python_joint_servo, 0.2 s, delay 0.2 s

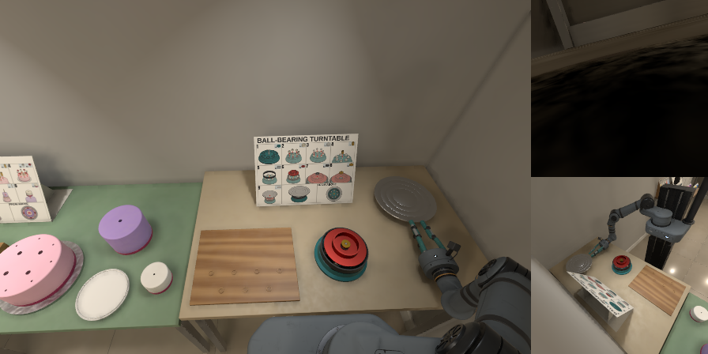R joints 95 -41 104 74 102 95 -57, 522 -438 39, 98 -9 -16, -1 87 -49, 33. Torso joints 864. Base. Camera 21 165 878, 68 -2 -73, -3 -100 0
arm.servo_j([1.660, -0.714, 1.811, 1.288, 1.779, 1.653, -0.986])
arm.gripper.move(0.033)
torso.move(0.864)
base.move(0.000, 0.000, 0.000)

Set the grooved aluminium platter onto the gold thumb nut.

arm.servo_j([1.522, -0.629, 1.844, 1.152, 1.855, 1.565, -0.875])
